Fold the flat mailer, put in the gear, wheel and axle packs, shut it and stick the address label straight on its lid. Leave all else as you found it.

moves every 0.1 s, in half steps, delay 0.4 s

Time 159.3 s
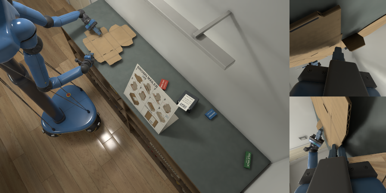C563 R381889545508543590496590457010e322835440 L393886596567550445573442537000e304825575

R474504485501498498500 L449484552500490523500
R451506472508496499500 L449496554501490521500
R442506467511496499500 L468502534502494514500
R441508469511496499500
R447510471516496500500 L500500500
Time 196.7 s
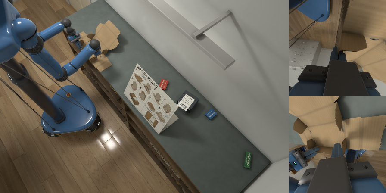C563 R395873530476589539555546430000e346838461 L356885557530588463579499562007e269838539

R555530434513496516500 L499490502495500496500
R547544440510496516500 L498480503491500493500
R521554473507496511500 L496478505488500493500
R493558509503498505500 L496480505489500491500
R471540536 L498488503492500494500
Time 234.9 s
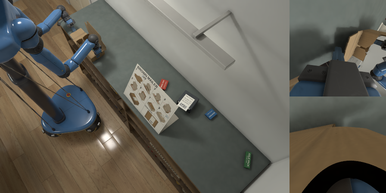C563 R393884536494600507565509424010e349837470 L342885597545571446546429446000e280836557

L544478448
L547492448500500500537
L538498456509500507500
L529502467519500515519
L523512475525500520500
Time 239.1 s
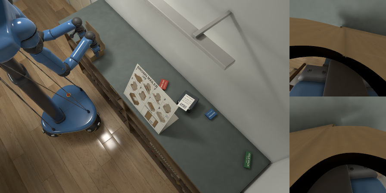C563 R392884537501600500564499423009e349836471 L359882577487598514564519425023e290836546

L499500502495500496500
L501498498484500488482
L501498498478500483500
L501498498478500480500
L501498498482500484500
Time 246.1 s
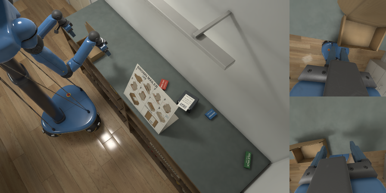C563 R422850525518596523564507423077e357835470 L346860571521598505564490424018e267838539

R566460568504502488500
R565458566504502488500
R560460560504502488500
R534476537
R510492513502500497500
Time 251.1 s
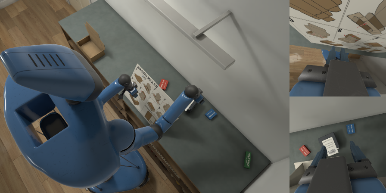C563 R581833411534590528562500422077e509822350 L477860431521598505564490424018e399838398

hold
hold
hold
hold
hold
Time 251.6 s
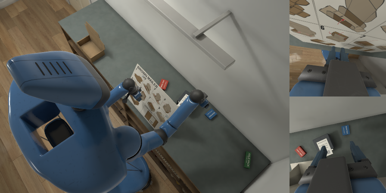C563 R585832406534590528562500422077e514822345 L482860425521598505564490424018e404838393

hold
R522538495
R542576492
R546590490
R547590492
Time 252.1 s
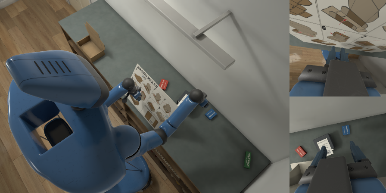C563 R585832407534590527562500422077e514822345 L481860426521598505564490424018e403838393

R547590492
R547590492
R549588490
R544582489
R526550493
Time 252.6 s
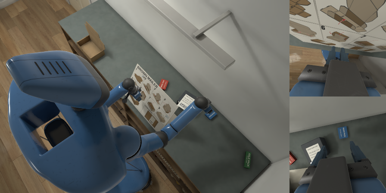C563 R597856404534590527562500422077e516823341 L481860426521598505564490424018e404838393

R510516497
hold
hold
hold
hold
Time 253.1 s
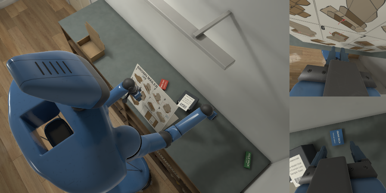C563 R606872403534590527562500422077e520820341 L482860426521598505564490424018e404838393

R499500502
hold
hold
hold
R513530513
R526560526
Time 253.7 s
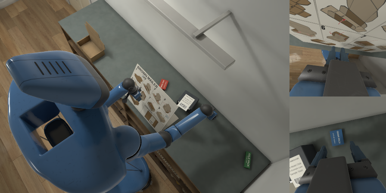C563 R606872403534590527562500422077e520820341 L482860426521598505564490424018e404838393

R527564527
R524556524
R519544518
R513532510
R505518504
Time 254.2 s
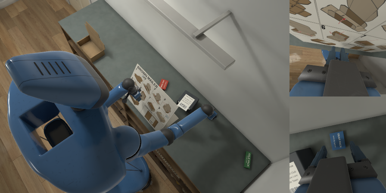C563 R610882407534590527562500422077e526814346 L481860426521598505564490424018e404838393

hold
hold
R502498501500500500497
hold
R500498500
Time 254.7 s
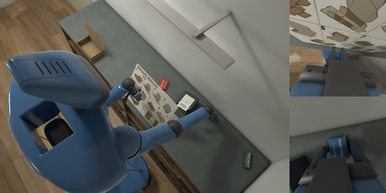C563 R613890410534590527562500422077e534803352 L481860426521598505564490424018e404838393

hold
R498500499500500500497
R500498500500500500497
R500498500500500500497
R500500500500500500497
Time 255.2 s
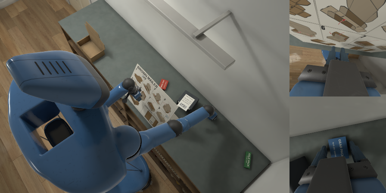C563 R613890410534590527562500422074e534803352 L482860426521598505564490424018e404838393

R500500500500500500497
R500498500500500500497
R500498500500500500497
R500500500500500500497
R500500500500500500497
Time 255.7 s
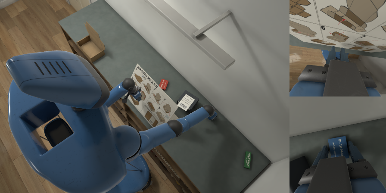C563 R613890410534590527562500422066e534803352 L481860426521598505564490424018e404838393

R500500500500500500497
R498500499500500500497
R498500499500500500497
R500500500500500500497
hold
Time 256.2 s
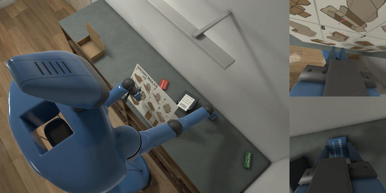C563 R613890410534590527562500422059e534803352 L481860426521598505564490424018e404838393

R500498500500500500497
hold
R500496500500500500497
R500472500
R500446500
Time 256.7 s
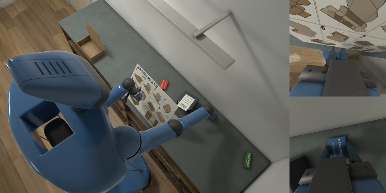C563 R613890410534590527562500422055e534803352 L481860426521598505564490424018e404838393

R498450499500500500497
R498476499
hold
R500500500
hold
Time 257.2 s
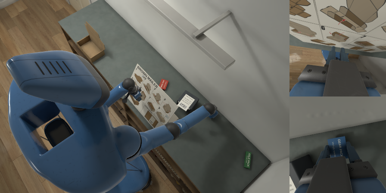C563 R613882410534590527562500422055e530809349 L481860426521598505564490424018e404838393

hold
R475492483 L481498521504500498511
R451484466 L462496541507502498500
R437482457 L455496551508502496521
R428478453 L450496557510502497500
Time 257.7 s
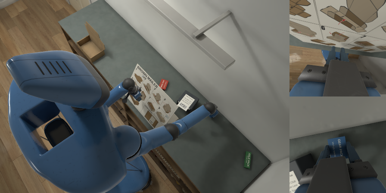C563 R613881410534590527562500422055e529809349 L482860426521598505564490424018e404838393

R420478447 L443496565512502497523
R418478445 L442496569512500497500
R418478445 L444496568512500497511
R418480445 L444498568512502497500
R418480445 L448498559511502499500
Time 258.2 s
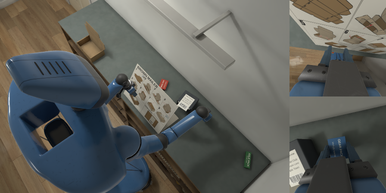C563 R595876398534590527562500422055e510827336 L469859441525596512563494422049e399837388

R418478445 L471498533
R418476445 L491498511503500500500
R418478445
R418480445500502500500
R418478445
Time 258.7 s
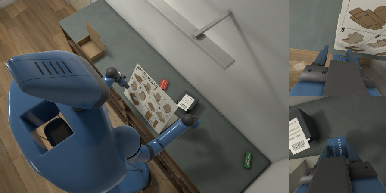C563 R573870383534590527562500422055e490836321 L456859456527594520562499421060e401837383

R418478445
R418478445
R421478445
R421478445
R431480452
